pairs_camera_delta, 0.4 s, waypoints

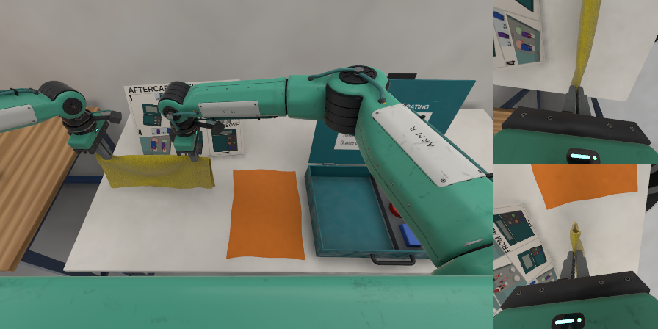R -159 -26 707, 0 57 82, -3 82 -57, 6. L -427 -31 710, 0 57 82, -4 82 -57, 4. Base. Head 0 54. Camera 786, 0 -58 -82

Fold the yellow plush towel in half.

R: position x=-1 y=+17 z=+4 rotation rx=-0.1 ry=+0.2 rz=-0.4 grip=+1 | L: position x=-1 y=+17 z=+3 rotation rx=-0.3 ry=-0.2 rz=-0.1 grip=-3 | base forward=+0 left=-1 turn_left=+0.0
